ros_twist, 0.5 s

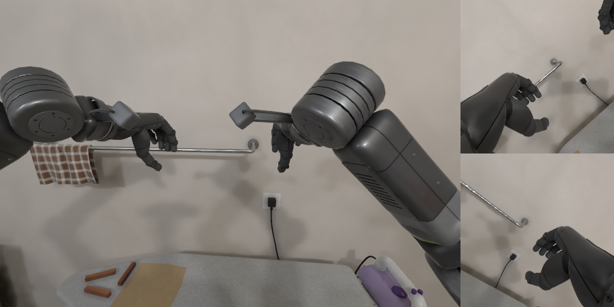R 517 -54 1423, 53 3 -85, 84 6 53, 41, tips 15 19 125, 21 75 126, 4 75 125, -13 76 122, -27 77 109. L 501 198 1422, 50 -15 -85, -82 24 -53, 41, tips 15 -19 125, 21 -75 126, 4 -75 125, -12 -75 122, -27 -77 109. Base. Head 6 14. Camera 85 11 1538, 96 10 -25, 10 -100 0

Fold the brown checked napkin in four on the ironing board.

right_twist: {linear: {x: 0.001, y: -0.005, z: 0.000}, angular: {x: 0.00, y: 0.00, z: 0.00}}
right_gripper: {position: 0.041}
right_thumb: {thumb_x: 0.000, thumb_y: 0.000, thumb_z: 0.000}
right_index: {index_x: 0.000, index_y: 0.000, index_z: 0.000}
right_middle: {middle_x: 0.000, middle_y: 0.000, middle_z: 0.000}
right_ring: {ring_x: 0.000, ring_y: 0.000, ring_z: 0.000}
right_little: {little_x: 0.000, little_y: 0.000, little_z: 0.000}
left_twist: {linear: {x: 0.001, y: -0.005, z: 0.000}, angular: {x: 0.01, y: 0.00, z: 0.00}}
left_gripper: {position: 0.041}
left_thumb: {thumb_x: 0.000, thumb_y: 0.000, thumb_z: 0.000}
left_index: {index_x: 0.000, index_y: 0.000, index_z: 0.000}
left_middle: {middle_x: 0.000, middle_y: 0.000, middle_z: 0.000}
left_ring: {ring_x: 0.000, ring_y: 0.000, ring_z: 0.000}
left_little: {little_x: 0.000, little_y: 0.000, little_z: 0.000}
cmd_vel: {linear: {x: 0.026, y: 0.079}, angular: {z: 0.019}}
head: {pan: 0.00, tilt: 0.00}
